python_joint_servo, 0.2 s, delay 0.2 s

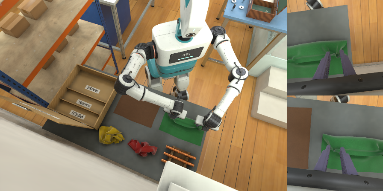R joints 117 33 -125 106 -63 65 -81, 410 -135 891, -12 9 -99, 65 76 0, 30. L joints 93 0 -97 54 -81 94 -163, 524 17 888, -12 9 -99, 59 81 0, 29. Torso joints 325. Base. Camera 691 -392 1983, -40 9 -91, 26 97 -2
right.servo_j([2.041, 0.573, -2.182, 1.851, -1.096, 1.132, -1.413])
right.gripper.move(0.030)
left.servo_j([1.617, 0.003, -1.689, 0.939, -1.420, 1.645, -2.841])
left.gripper.move(0.029)
torso.move(0.325)
base.move(0.000, 0.000, 0.000)

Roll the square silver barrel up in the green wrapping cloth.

right.servo_j([2.088, 0.515, -2.199, 1.851, -1.085, 1.112, -1.134])
right.gripper.move(0.070)
left.servo_j([1.670, 0.257, -1.677, 1.263, -1.429, 1.596, -2.748])
torso.move(0.321)
